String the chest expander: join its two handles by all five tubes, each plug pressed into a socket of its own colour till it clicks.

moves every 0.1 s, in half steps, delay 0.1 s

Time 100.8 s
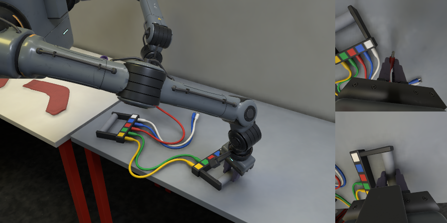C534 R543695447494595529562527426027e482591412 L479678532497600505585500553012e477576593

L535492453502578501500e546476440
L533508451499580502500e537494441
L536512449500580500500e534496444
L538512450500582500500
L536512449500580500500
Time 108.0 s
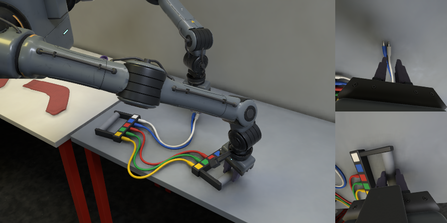C534 R543695447494595529562527426027e482591412 L521685529503600506591499459025e486580579

L500500522500476500500
L500500513500486500500
L500500506
hold
hold
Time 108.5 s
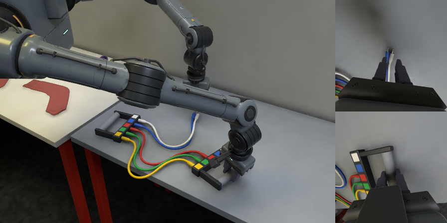C534 R543695447494595529562527426027e482591412 L521685533503600506596499471025e484581582

L508508512
L517516528502502501500
L524522539502504501500e500498500
L527526542500504500500
L520530531
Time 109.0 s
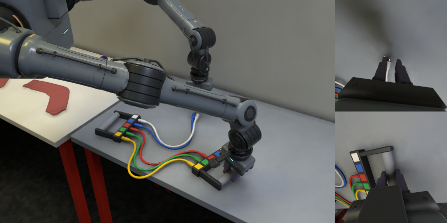C534 R543695447494595529562527426027e482591412 L526690540502600507595500469025e484581582

L509534516500502500500
L503534503
L501530498
L497516490
L493504485
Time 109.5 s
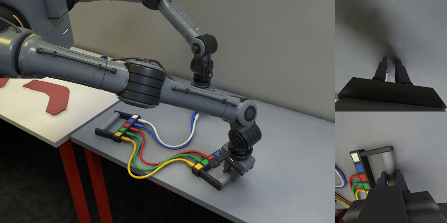C534 R543695447494595529562527426027e482591412 L527698541502600507595500468025e484586580

L482500491
L477500500
L488500498
L502500488
L503500480
